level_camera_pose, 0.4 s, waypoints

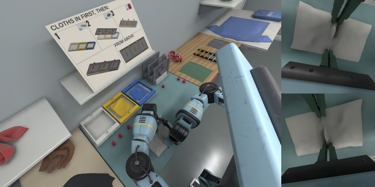R 101 805 282, -15 98 16, 70 -1 72, 8. L 30 806 355, 16 97 -17, -70 -1 -72, 3. Base. Camera 821, -7 76 65, 100 9 0
R525701321485598516570499572008 L508701339516597483430499428003 B500500500

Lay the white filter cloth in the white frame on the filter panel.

R525699321485598515569500572004 L508699339516597483431499427001 B501500500
